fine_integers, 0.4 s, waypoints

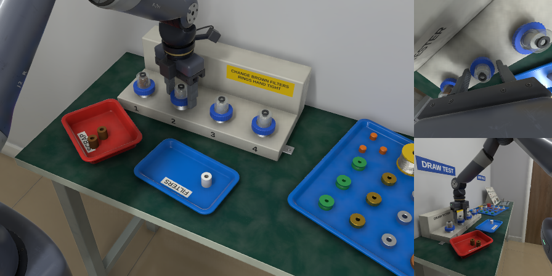R 618 8 64, 1 0 -100, -21 -98 -1, 61. Base. Camera -19 -460 722, 60 37 -71, 53 -85 0
61758,846,6385,-31187,3329,-135,6111,0,0,0

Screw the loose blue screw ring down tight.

61774,817,6347,-31190,3329,-138,4611,9,-9,-2
